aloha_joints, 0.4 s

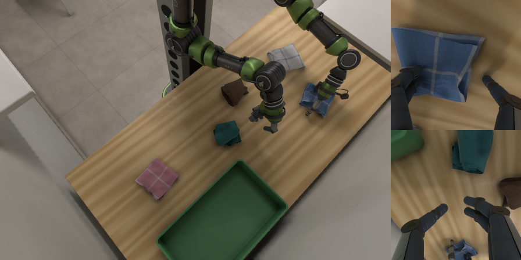R joints -1 -10 119 -15 -72 -157, 453 -243 905, 0 0 -100, -93 38 0, 29, tips 0 -24 145, 12 23 146, -12 22 146. L joints -13 19 66 41 -72 103, 575 32 797, 1 -3 -100, 15 -99 3, 109, tips 0 59 145, 12 -67 144, -12 -67 144. Torso joints 688. Base. Camera 454 -661 1750, -20 26 -94, 78 63 1
[-0.229, 0.328, 1.152, 0.709, -1.249, 1.796, 0.86, 0.000, 0.059, 0.145, 0.012, -0.067, 0.144, -0.012, -0.067, 0.144, -0.015, -0.181, 2.082, -0.266, -1.252, -2.741, 0.23, 0.000, -0.024, 0.145, 0.012, 0.023, 0.146, -0.012, 0.022, 0.146, 0.688, 0.000, 0.000, 0.000]

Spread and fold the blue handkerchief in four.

[-0.245, 0.343, 1.124, 0.700, -1.235, 1.804, 0.70, 0.000, 0.059, 0.145, 0.012, -0.055, 0.147, -0.012, -0.055, 0.147, -0.015, -0.179, 2.080, -0.266, -1.252, -2.741, 0.23, 0.000, -0.024, 0.145, 0.012, 0.023, 0.146, -0.012, 0.023, 0.146, 0.688, 0.000, 0.000, 0.000]
